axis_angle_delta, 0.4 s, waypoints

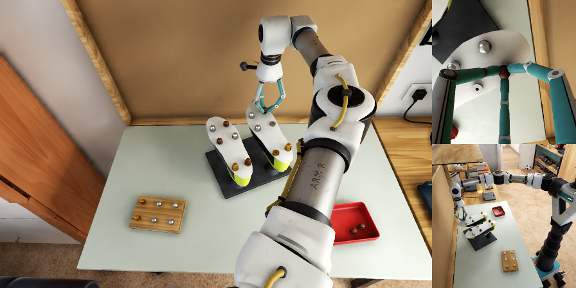R 673 -468 186, 0 0 -100, 54 -84 0, 13, tips 0 -13 199, 13 5 199, -10 7 199. Camera 39 -208 852, 61 -6 -79, -19 -98 -7

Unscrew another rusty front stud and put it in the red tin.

position: 0.0 0.0 0.2; rotation: 0.03 0.01 1.00 2.1; gripper: 0.0; thumb: 0.0 0.7 -0.2; index: -1.1 -0.4 -0.4; middle: 0.8 -0.7 -0.3
